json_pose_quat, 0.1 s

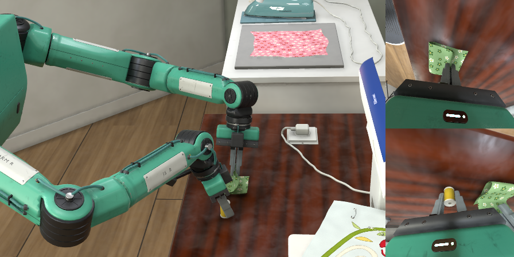R 704 -67 21, 32 12 -94, -34 94 0, 26. L 716 79 41, -8 -27 -96, 100 2 -9, 2. Camera 848 -1394 949, -14 88 -46, 99 13 -7
{"right": {"position": [0.704, -0.067, 0.021], "rotation": [0.171, -0.170, 0.970, 0.032], "gripper": 0.026}, "left": {"position": [0.716, 0.079, 0.041], "rotation": [0.063, 0.687, 0.713, -0.126], "gripper": 0.002}}

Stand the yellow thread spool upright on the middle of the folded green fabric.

{"right": {"gripper": 0.018}, "left": {"position": [0.720, 0.080, 0.027], "rotation": [0.064, 0.687, 0.713, -0.125], "gripper": 0.000}}
